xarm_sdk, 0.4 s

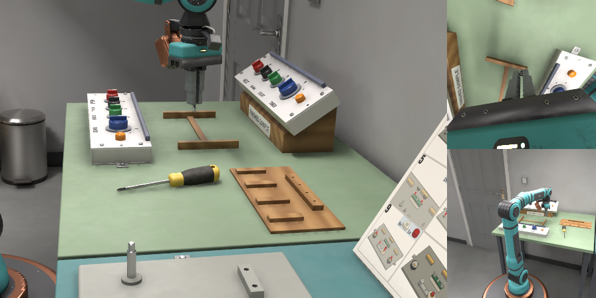R 574 69 125, 0 -1 -100, -67 -74 0, 7. Base. Camera 774 -1249 448, -10 95 -31, 99 11 4
arm.set_servo_cartesian([573.7, 69.5, 124.7, 179.9, -0.4, -42.0])
arm.set_gripper_position(57)
base.move(0.0, 0.0, 0.0)

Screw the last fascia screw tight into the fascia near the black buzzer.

arm.set_servo_cartesian([476.9, 166.4, 124.8, 180.2, 0.0, -14.6])
arm.set_gripper_position(0)
base.move(0.1, 0.1, 0.0)
